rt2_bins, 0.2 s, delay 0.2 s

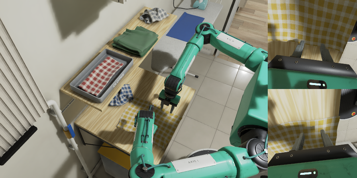R 481 -4 53, 0 11 -99, -100 0 0, 50. L 518 195 54, 6 -16 -98, -100 0 -6, 50. Base. Camera 285 716 1110, 32 -55 -77, -87 -50 -1

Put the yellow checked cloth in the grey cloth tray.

0 130 126 117 130 129 128 138 123 126 116 128 129 128 139 128 128 128
